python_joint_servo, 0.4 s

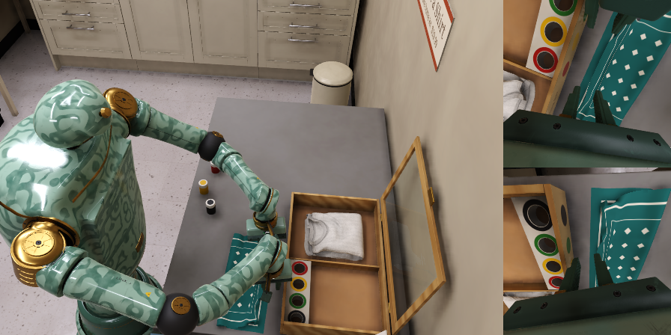R joints 80 15 -93 70 105 -85 -21, 534 -47 69, 1 12 -99, -98 -20 -4, 26. L joints 58 18 -61 84 88 -108 8, 514 66 70, 8 -14 -99, -98 -18 -5, 26. Torso joints 351. Base. Camera 579 -725 1261, -10 69 -72, 99 13 -1
right.servo_j([1.392, 0.259, -1.618, 1.230, 1.833, -1.489, -0.360])
right.gripper.move(0.026)
left.servo_j([1.010, 0.313, -1.068, 1.461, 1.530, -1.884, 0.139])
left.gripper.move(0.026)
torso.move(0.351)
base.move(0.000, 0.000, 0.000)

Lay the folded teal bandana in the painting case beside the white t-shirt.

right.servo_j([1.387, 0.215, -1.584, 1.147, 1.894, -1.576, -0.660])
right.gripper.move(0.029)
left.servo_j([0.949, 0.357, -1.058, 1.628, 1.503, -1.913, 0.529])
left.gripper.move(0.029)
